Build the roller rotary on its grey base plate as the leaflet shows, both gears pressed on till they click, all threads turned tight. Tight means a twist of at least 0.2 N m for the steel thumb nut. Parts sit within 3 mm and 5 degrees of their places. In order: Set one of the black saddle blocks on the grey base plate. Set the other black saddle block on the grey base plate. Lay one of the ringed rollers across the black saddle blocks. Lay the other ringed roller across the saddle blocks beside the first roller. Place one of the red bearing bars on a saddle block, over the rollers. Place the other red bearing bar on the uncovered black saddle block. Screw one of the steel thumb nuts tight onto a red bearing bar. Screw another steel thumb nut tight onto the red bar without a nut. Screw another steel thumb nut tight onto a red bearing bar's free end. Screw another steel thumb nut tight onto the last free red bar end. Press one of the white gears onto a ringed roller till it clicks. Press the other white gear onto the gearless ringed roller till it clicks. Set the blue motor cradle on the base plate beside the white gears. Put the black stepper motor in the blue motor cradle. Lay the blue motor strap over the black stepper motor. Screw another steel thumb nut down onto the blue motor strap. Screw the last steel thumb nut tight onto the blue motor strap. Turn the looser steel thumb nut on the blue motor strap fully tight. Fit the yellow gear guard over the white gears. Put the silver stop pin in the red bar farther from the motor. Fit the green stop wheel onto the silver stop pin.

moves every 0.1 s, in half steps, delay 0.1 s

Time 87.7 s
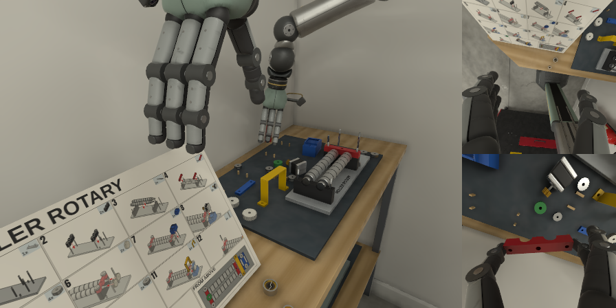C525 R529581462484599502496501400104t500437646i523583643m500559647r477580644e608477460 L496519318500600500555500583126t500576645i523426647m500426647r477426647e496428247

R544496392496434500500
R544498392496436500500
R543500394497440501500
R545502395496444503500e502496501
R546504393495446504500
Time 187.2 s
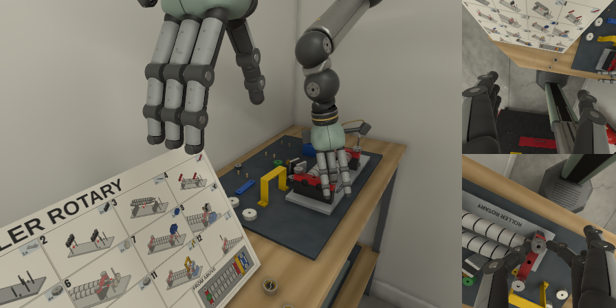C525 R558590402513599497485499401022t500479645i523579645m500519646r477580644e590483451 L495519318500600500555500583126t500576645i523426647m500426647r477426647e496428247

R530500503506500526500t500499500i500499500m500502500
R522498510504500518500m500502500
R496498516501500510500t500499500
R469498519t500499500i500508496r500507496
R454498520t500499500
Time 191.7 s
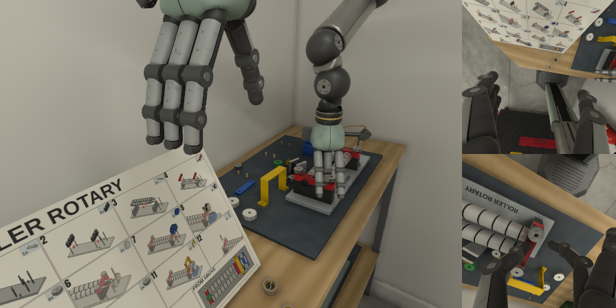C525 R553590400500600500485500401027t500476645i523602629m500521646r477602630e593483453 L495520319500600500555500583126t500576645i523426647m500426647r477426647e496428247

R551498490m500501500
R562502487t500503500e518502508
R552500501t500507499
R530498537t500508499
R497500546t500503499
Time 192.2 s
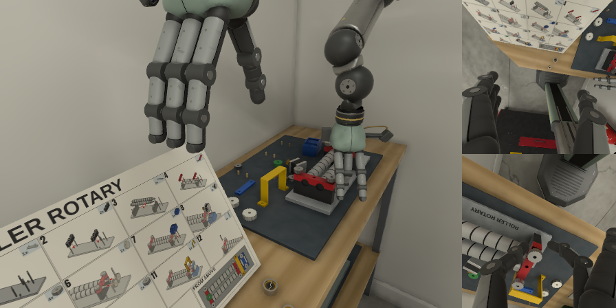C525 R564590400499600500485500401029t500475645i523602629m500522646r477602630e596484454 L496519318500600500555500583126t500576645i523426647m500426647r477426647e496428247

R469500524
R453500510
R445498513m500498500
R457498515
R484498507m500492499
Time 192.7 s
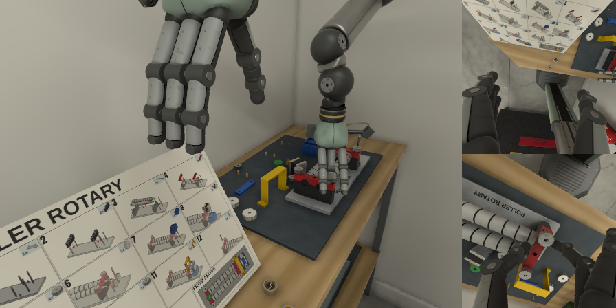C525 R555590406500600500485500401031t500477645i523602629m500525647r477602630e597482455 L496519318500600500555500583126t500576645i523426647m500426647r477426647e496428247

Rm500497500
Rm500499500
Rm500501500
hold
R499500493
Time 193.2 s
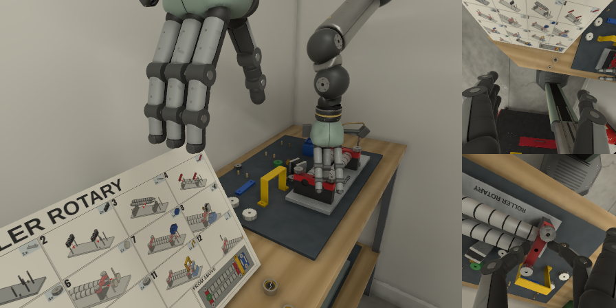C525 R554590407499600500485500401027t500477645i523602629m500522647r477602630e596482454 L496519318500600500555500583126t500576645i523426647m500426647r477426647e496428247

R496500466
R498498446
R520498461e483504490
R545498486e512498507
R558500491
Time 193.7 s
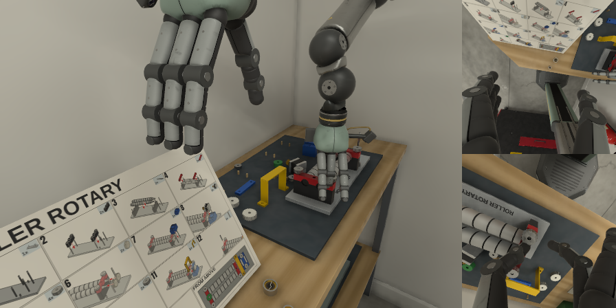C525 R554590399499600501485500401030t500474645i523602629m500522647r477602630e591484452 L495520318500600500555500583126t500576645i523426647m500426647r477426647e496428247

R560500490
R543500517t500508499
R518500546
R483500539t500502500
R457498515
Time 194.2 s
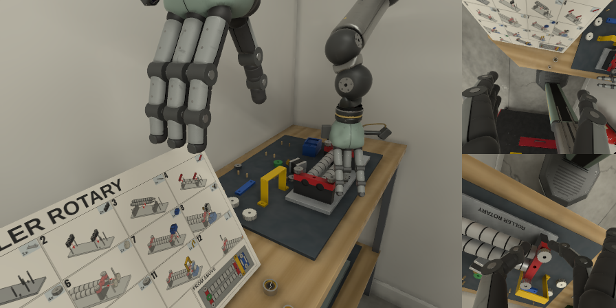C525 R563590405499600500485500401027t500477645i523602629m500522647r477602630e601483456 L496519318500600500555500583126t500576645i523426647m500426647r477426647e496428247

R448498507t500499500
R445498508
R466500479m500492499e459502479
R492498449e455502477
R522498460m500498500e484506491
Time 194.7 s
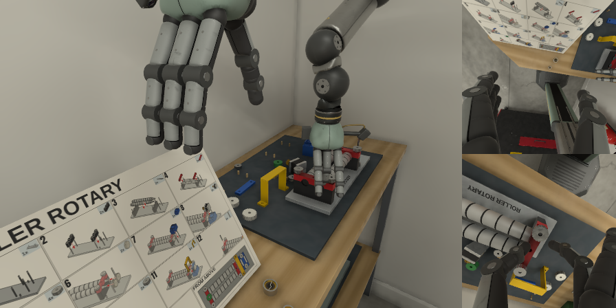C525 R553590401500600500485500401028t500476645i523602629m500522647r477602630e591483452 L495520319500600500555500583126t500576645i523426647m500426647r477426647e496428247

R545498484
R558500491m500501500
R560500490t500505499
R540498518t500508499
R515498547
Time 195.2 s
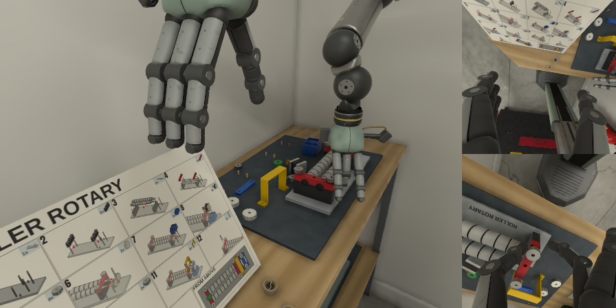C525 R564590400499600500485500401030t500475645i523602629m500522647r477602630e598484455 L496519318500600500555500583126t500576645i523426647m500426647r477426647e496428247

R481500538t500502500
R459500516
R449498508t500499500
R448498507m500495499e465492485
R467500477m500491498
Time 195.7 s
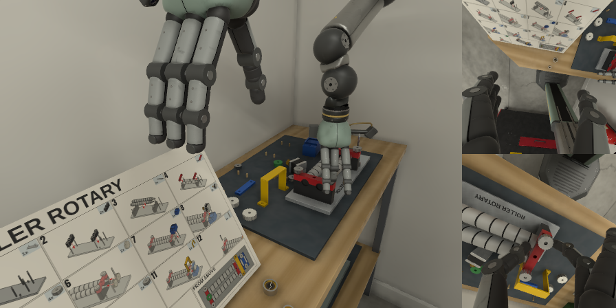C525 R555590405500600500485500401032t500477645i523602629m500526647r477602630e596482454 L496519318500600500555500583126t500576645i523426647m500426647r477426647e496428247

R492500449m500495499
R523498463m500499500
R543496485
R558498491
R560500490t500505499
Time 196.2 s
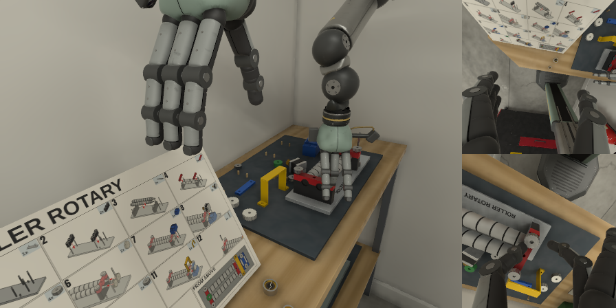C525 R559590399499600500485500401034t500470646i523602629m500522647r477602630e594484453 L495520319500600500555500583126t500576645i523426647m500426647r477426647e496428247

R540500518t500508498
R515500547
R483498539t500502499
R459500516e475490491
R448498507t500499500
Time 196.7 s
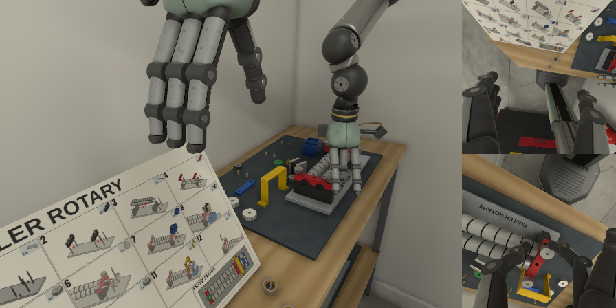C525 R562590405500600500486500401029t500477644i523602629m500524647r477602630e601483456 L496519318500600500555500583126t500576645i523426647m500426647r477426647e496428247

R448498507
R467500477m500491498
R492500449m500495499
R521498462m500499500
R545496486
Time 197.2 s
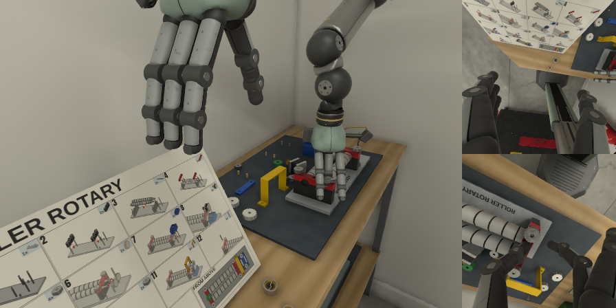C525 R554590399499600500485500401028t500476645i523602629m500521646r477602630e591484452 L495520318500600500555500583126t500576645i523426647m500426647r477426647e496428247

R558498491t500501500
R559500489
R540500518t500508499
R517500548
R483498539t500502500
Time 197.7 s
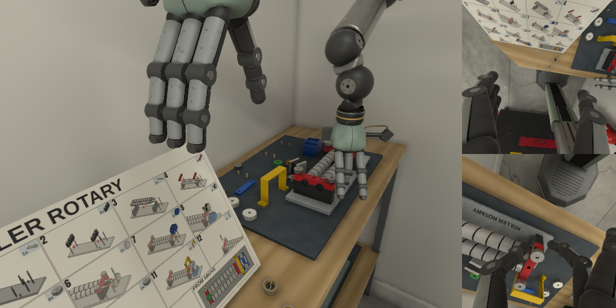C525 R564590402499600500485500401028t500476645i523602629m500522647r477602630e598484455 L496519318500600500555500583126t500576645i523426647m500426647r477426647e496428247

R460498514e475490491
R448498507t500499500
R445498508
R466500479m500492498
R492500449
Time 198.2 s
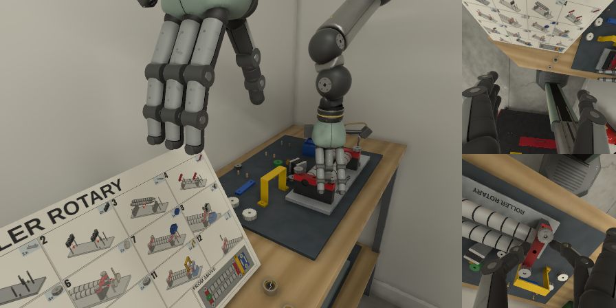C525 R554590405500600500485500401030t500476645i523602629m500524647r477602630e596482454 L495520318500600500555500583126t500576645i523426647m500426647r477426647e496428247

R522498460m500499500
R545496486
R558498491
R556500486t500505499
R530500500t500508498
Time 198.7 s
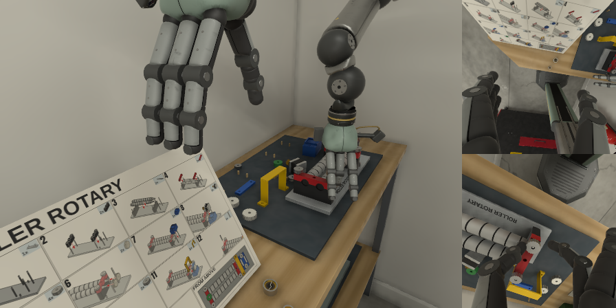C525 R562590398499600500485500401032t500472646i523602629m500522647r477602630e595485454 L496519319500600500555500583126t500576645i523426647m500426647r477426647e496428247

R497498521t500506499
R478498522t500502500e497486501
R475498511
R485498503t500499500
hold
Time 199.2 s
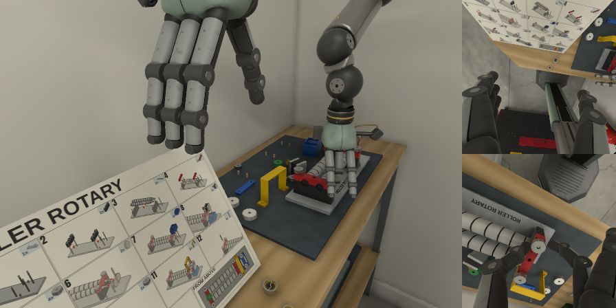C525 R559590402500600500485500401028t500477645i523602629m500522647r477602630e596483454 L495519318500600500555500583126t500576645i523426647m500426647r477426647e496428247

hold
hold
hold
hold
R501500503
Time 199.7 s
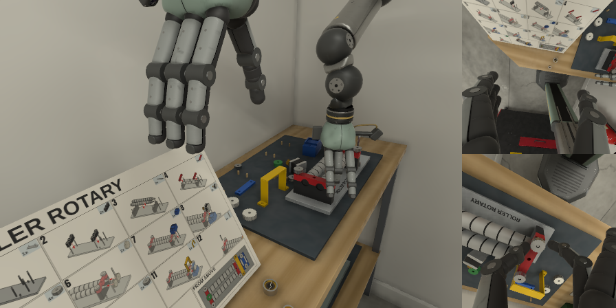C525 R559590401499600500485500401028t500476645i523602629m500522647r477602630e595483454 L496519318500600500555500583126t500576645i523426647m500426647r477426647e496428247

hold
hold
R504498500
R515500502
R523500504
R510500510
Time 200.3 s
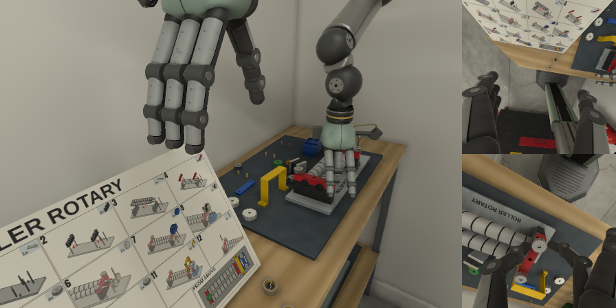C525 R560590402500600500485500401028t500476645i523602629m500522647r477602630e598483455 L496519318500600500555500583126t500576645i523426647m500426647r477426647e496428247

R485500519
R463498521501500498500
R455498514m500496499
R466498483500500500500m500492498
R487500449
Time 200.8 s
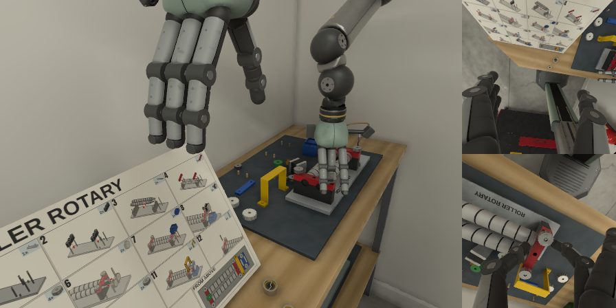C525 R555590406500600500485500401032t500476645i523602629m500525648r477602630e595482454 L496519318500600500555500583126t500576645i523426647m500426647r477426647e496428247

R517498457m500499500
R543498485
R557498493
R562502487e517502507
R540504497t500507499
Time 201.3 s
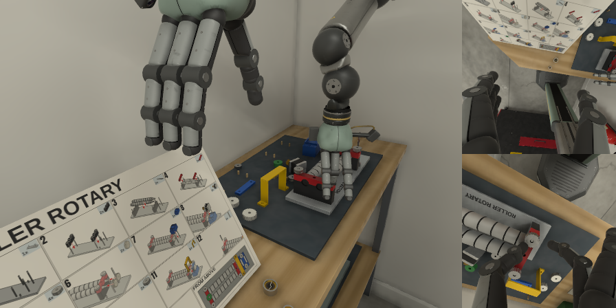C525 R560590399500600501486501401034t500471646i523602629m500522647r477602630e595484453 L495520319500600500555500583126t500576645i523426647m500426647r477426647e496428247

R501500519t500507499
R481498522t500503500
R474498510t500501500
R482498504
Rt500499500
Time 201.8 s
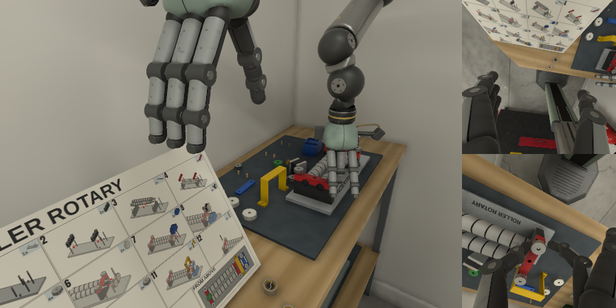C525 R559590401500600500486500401027t500477645i523602629m500522647r477602630e596483454 L496519318500600500555500583126t500576645i523426647m500426647r477426647e496428247

hold
hold
hold
R503498499
R503498499t500502500m500498500
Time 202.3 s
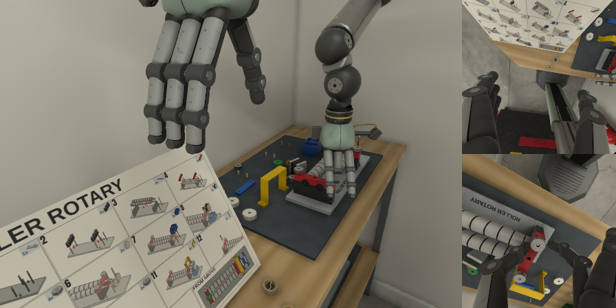C525 R559590401500600500486500401028t500476645i523602629m500522647r477602630e595483454 L496519318500600500555500583126t500576645i523426647m500426647r477426647e496428247

Rt500505500m500495500
Rm500495500
Rt500505500m500494500
Rt500500499m500494500
Rt500508497m500488495
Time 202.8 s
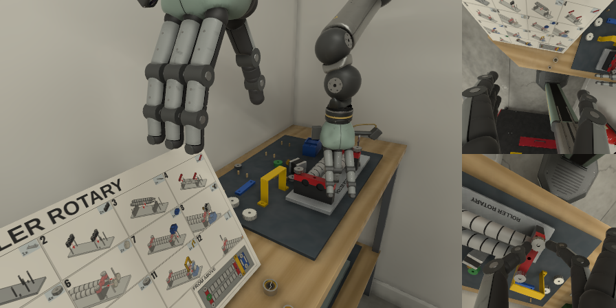C525 R559589401500600500485500401021t500479645i523602629m500517648r477602630e595483454 L496519318500600500555500583126t500576645i523426647m500426647r477426647e496428247

Rt500524489i500496504m500466481r500495504
Rt500537478i500494505m500451462r500494505
R502500501502502501500t500540474i500494505m500449456r500494505
R505504503502516501500t500532479i500494505m500454461r500494505
R503504504500530500500t500533479i500494505m500454460r500494505
R503504504500536500500t500533478i500493505r500493505
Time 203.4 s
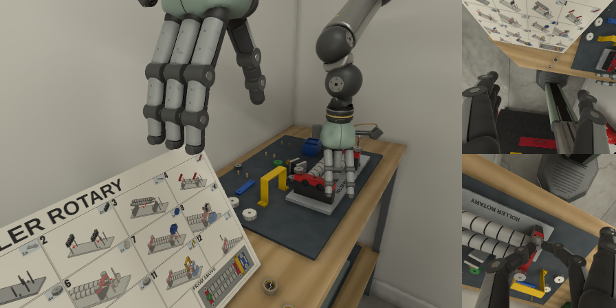C525 R558589401499600500478500402007t500486642i523596635m500511644r477595636e596483454 L496519318500600500555500583126t500576645i523426647m500426647r477426647e496428247

R505504503500540500500r500493504
R505504503500540500500
R505506503501540498500i500496502r500495503
R503506502501540498500i500496503r500493504e498506499
R505506503500540500500i500495503
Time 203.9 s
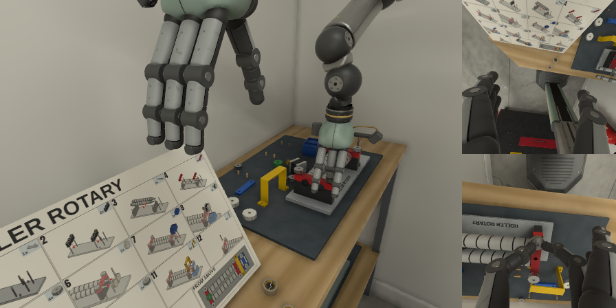C525 R558589401500600500449500414007t500486642i523588640m500511644r477587641e597485454 L496519318500600500555500583126t500576645i523426647m500426647r477426647e496428247

R505506503500540500500
R506506501500542500500i500500499
R506506501500542500500i500500499r500498500
R506506501498542499500i500498501
R506506501498542499500i500495502r500498501e499504497
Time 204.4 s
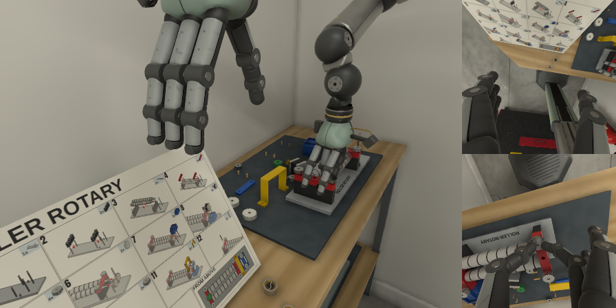C525 R558589401499600500420500439007t500486642i523584642m500511644r477579644e598487454 L496519318500600500555500583126t500576645i523426647m500426647r477426647e496428247

R506506501500542500500
R506506501500542500500
R506506501501542498500i500497501
R507506499501542498500
R507506499498544499500
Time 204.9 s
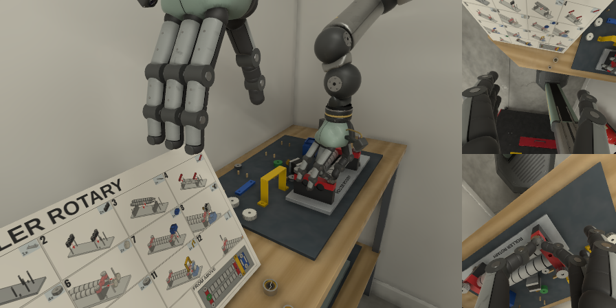C525 R558589402500600501406500467007t500486642i523579644m500511644r477578645e598487454 L496519318500600500555500583126t500576645i523426647m500426647r477426647e496428247

R507506499498544499500
R505506498500544500500
R505506498500544500500
R505506498498542499500
R506506497498530499500
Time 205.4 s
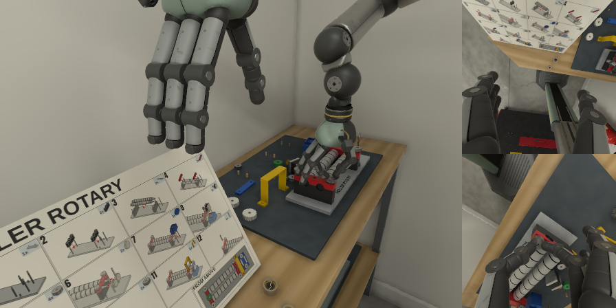C525 R558589402499600501400499501007t500486642i523577645m500511644r477578645e599489454 L496519318500600500555500583126t500576645i523426647m500426647r477426647e496428247

hold
hold
R503498499500500500500
hold
hold
